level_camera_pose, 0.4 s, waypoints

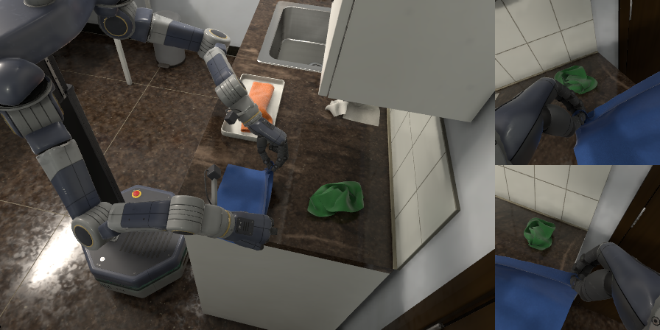R 58 753 399, 23 91 36, 96 -16 -21, 0, tips 17 46 121, 23 57 125, 6 53 123, -10 43 56, -22 41 51. L 95 765 602, 6 91 -41, -96 16 21, 0, tips 17 -44 122, 23 -54 125, 7 -55 125, -10 -43 56, -22 -42 51. Base. Camera 1761, 3 79 62, 100 -3 0
R515688350523591536596484479000t500500500i500500500m500500500r500500500l500500500 L524691400506591459404516521000t500500500i500500500m500500500r500500500l500500500 B500500500

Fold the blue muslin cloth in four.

R507689352529590534595478479000t500508497i499493498m500496498 L519693402512590457405522521000t500491497i499506498m499506497
